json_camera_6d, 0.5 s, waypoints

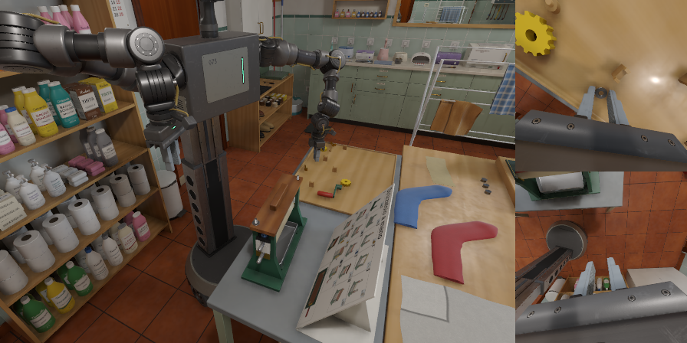R -228 -23 740, 2 84 55, -27 54 -80, 24. L 314 -74 1468, 3 83 55, 7 55 -83, 23. Base. Camera 1614, -3 -83 -55
{"right": {"position": [-0.228, -0.023, 0.740], "rotation": [0.963, 0.127, -0.236, -0.267, 0.535, -0.801], "gripper": 0.024}, "left": {"position": [0.314, -0.074, 1.468], "rotation": [0.997, -0.068, 0.041, 0.072, 0.549, -0.833], "gripper": 0.023}, "base": [0.000, 0.000, 0.000]}

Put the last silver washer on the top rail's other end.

{"right": {"position": [-0.227, -0.023, 0.740], "rotation": [0.963, 0.129, -0.237, -0.268, 0.536, -0.801], "gripper": 0.024}, "left": {"position": [0.314, -0.090, 1.456], "rotation": [0.997, -0.067, 0.040, 0.070, 0.548, -0.833], "gripper": 0.011}, "base": [0.000, 0.000, 0.000]}
